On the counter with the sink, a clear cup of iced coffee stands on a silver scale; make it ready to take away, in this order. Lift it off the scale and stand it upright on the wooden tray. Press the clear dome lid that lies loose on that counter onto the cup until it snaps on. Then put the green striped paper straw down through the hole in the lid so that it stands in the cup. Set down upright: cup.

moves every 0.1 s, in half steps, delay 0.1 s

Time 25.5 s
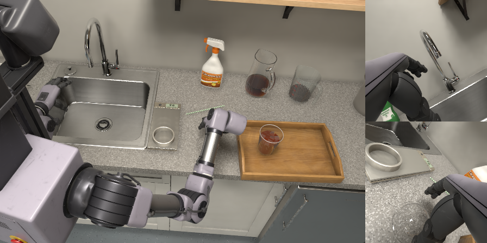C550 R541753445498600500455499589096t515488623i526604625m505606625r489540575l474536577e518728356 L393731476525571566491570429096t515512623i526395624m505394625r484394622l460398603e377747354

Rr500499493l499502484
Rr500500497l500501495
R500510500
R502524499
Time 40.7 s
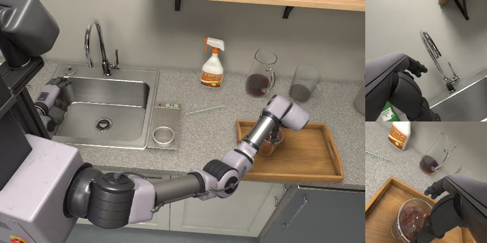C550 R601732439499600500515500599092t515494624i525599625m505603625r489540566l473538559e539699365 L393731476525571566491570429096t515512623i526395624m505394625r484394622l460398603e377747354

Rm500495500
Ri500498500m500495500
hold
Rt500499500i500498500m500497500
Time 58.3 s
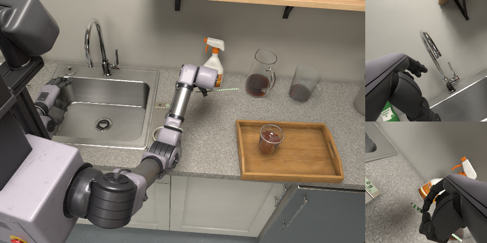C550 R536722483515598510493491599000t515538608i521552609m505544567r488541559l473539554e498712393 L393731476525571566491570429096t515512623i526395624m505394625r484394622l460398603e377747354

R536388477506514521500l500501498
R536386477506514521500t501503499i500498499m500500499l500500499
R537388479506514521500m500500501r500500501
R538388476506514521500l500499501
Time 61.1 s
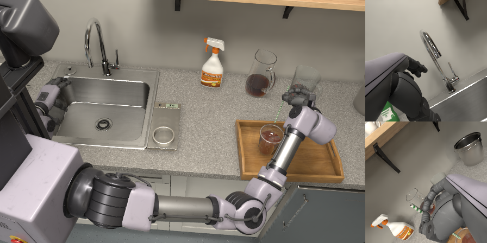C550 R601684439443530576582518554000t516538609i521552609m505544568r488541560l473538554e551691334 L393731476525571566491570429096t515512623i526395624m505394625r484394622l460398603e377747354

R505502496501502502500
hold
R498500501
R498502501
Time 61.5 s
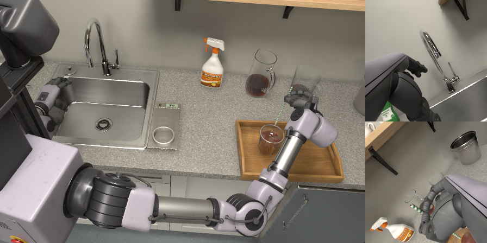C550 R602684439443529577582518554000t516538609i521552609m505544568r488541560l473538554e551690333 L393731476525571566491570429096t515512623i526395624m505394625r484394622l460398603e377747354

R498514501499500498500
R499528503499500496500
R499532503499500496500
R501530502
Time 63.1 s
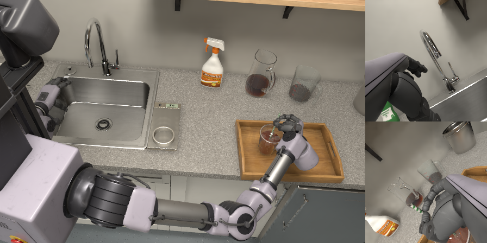C550 R601719439444531577583517554000t516538608i521552609m505544568r488541560l473538554e546702334 L393731476525571566491570429096t515512623i526395624m505394625r484394622l460398603e377747354

R500536500
R500528500
R500516500
hold
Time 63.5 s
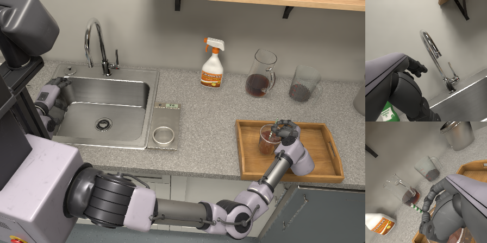C550 R601725439444531577583517553000t516538608i521552609m505544568r488541560l473538554e545704336 L393731476525571566491570429096t515512623i526395624m505394625r484394622l460398603e377747354

hold
hold
Rt500501500i500499500
Rt501500500i500499500
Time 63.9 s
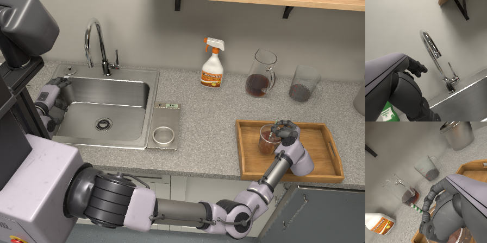C550 R601725439444531577583517553000t516538608i521552609m505544568r488541560l473538554e545704336 L393731476525571566491570429096t515512623i526395624m505394625r484394622l460398603e377747354

Rt500499500i500501500
Rt500499500
Rt499498500i500502500
Rt500495500i501506500m500499503r500499503l500499502
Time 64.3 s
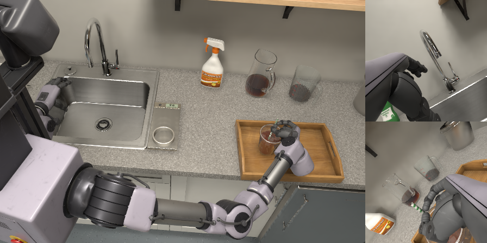C550 R601725439444531577583517553000t516536609i521553609m505544568r488541560l473538554e545704336 L393731476525571566491570429096t515512623i526395624m505394625r484394622l460398603e377747354

Rt500492500i501509500m500499505r500499504l500499504
Rt500490501i501511500m500500505r500499504
Rt500489500i501511500r500500503l500500503
Rt500489501i501511500m500500502
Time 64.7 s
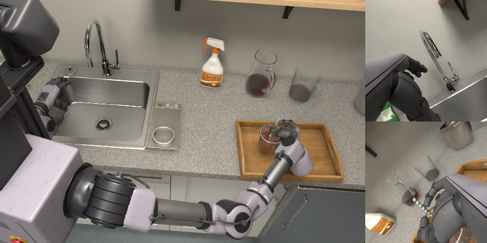C550 R601725439444531577583517553014t515526609i523566609m505544573r489540565l473538559e545704336 L393731476525571566491570429096t515512623i526395624m505394625r484394622l460398603e377747354

Rt500492501i501509500
Rt500496499
Rt500499499
hold
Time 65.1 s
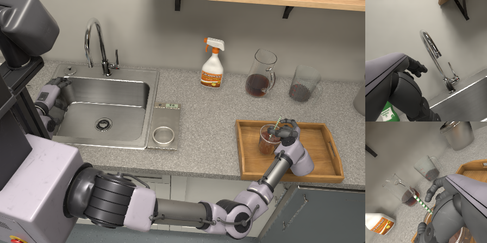C550 R601725439444531577583517553025t515518608i523574609m505543574r489540566l473538559e545704336 L393731476525571566491570429096t515512623i526395624m505394625r484394622l460398603e377747354

hold
hold
hold
hold
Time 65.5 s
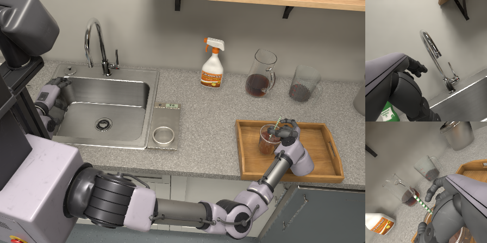C550 R601725439444531577583517553025t515518609i523575609m505543574r489540566l473538559e545704336 L393731476525571566491570429096t515512623i526395624m505394625r484394622l460398603e377747354

hold
hold
R505496491
R515492479
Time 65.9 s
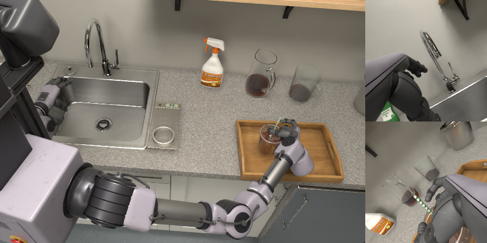C550 R602725439444531577583517553025t515518609i523575609m505543574r489540566l473538559e545703335 L393731476525571566491570429096t515512623i526395624m505394625r484394622l460398603e377747354

R524486469
R527478464
R528466463
R530450460
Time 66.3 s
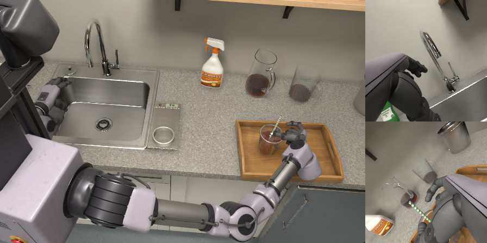C550 R607721432444531577583517553025t515518609i523575609m505543574r489540566l473538559e548699332 L393731476525571566491570429096t515512623i526395624m505394625r484394622l460398603e377747354

R530436460
R531428458
R528434461
R522446470
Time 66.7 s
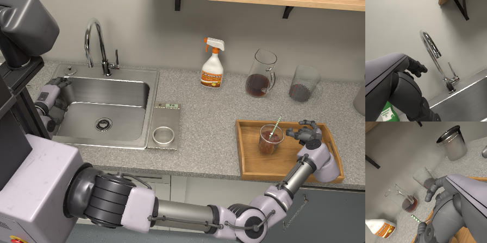C550 R613707424444531577583517553025t515518609i523575609m505543574r489540566l473538559e551690327 L393731476525571566491570429096t515512623i526395624m505394625r484394622l460398603e377747354

R514466482
R507486491
hold
hold
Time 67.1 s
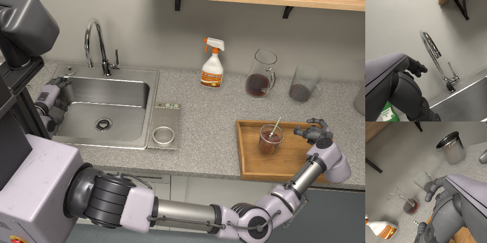C550 R615703421444531577583517553025t515518609i523575609m505543574r489540566l473538559e552687326 L393731476525571566491570429096t515512623i526395624m505394625r484394622l460398603e377747354

hold
hold
hold
hold
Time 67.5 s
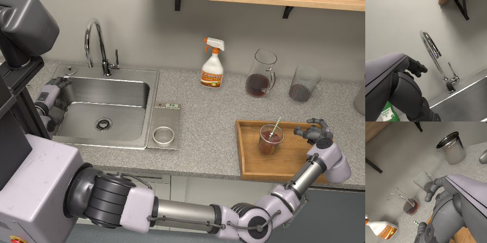C550 R615703421444531577583517553025t515518609i523575609m505543574r489540566l473538559e552688326 L393731476525571566491570429096t515512623i526395624m505394625r484394622l460398603e377747354

hold
hold
hold
hold
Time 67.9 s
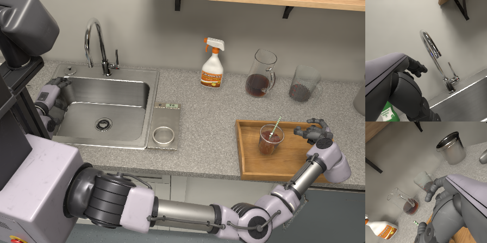C550 R615703421444531577583517553025t515518609i523575609m505543574r489540566l473538559e552688326 L393731476525571566491570429096t515512623i526395624m505394625r484394622l460398603e377747354

hold
hold
hold
hold
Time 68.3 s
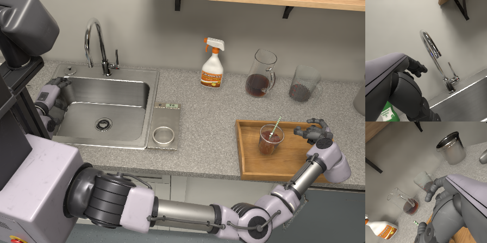C550 R615703421444531577583517553025t515518609i523575609m505543574r489540566l473538559e552688326 L393731476525571566491570429096t515512623i526395624m505394625r484394622l460398603e377747354

hold
hold
hold
hold
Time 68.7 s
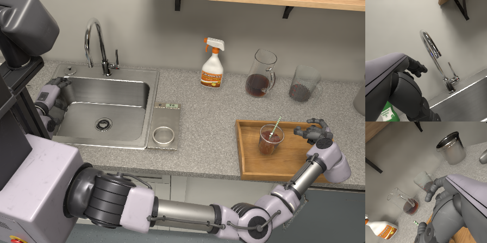C550 R615703421444531577583517553025t515518609i523575609m505543574r489540566l473538559e552688326 L393731476525571566491570429096t515512623i526395624m505394625r484394622l460398603e377747354

done
